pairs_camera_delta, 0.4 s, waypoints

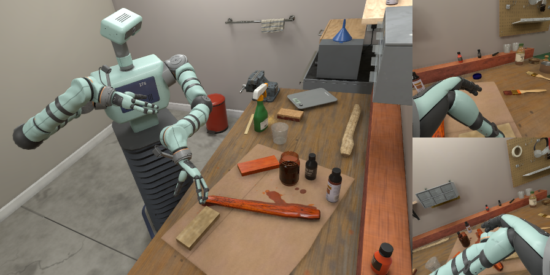R -185 -114 895, 80 1 59, 52 47 -71, 81, tips 13 -10 103, 18 89 104, 3 90 105. L -54 184 843, -14 99 -1, -87 -12 48, 81, tips 12 9 104, 18 -87 105, 3 -87 105. Camera 783, -15 -81 -57

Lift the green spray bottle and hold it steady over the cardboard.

R: position x=+0 y=+0 z=+0 rotation rx=-0.1 ry=+0.0 rz=+0.1 | L: position x=+7 y=-11 z=+39 rotation rx=+19.7 ry=+27.6 rz=-9.4 thumb thumb_x=+0 thumb_y=+1 thumb_z=+0 index index_x=+0 index_y=+0 index_z=+0 middle middle_x=+0 middle_y=+0 middle_z=+0
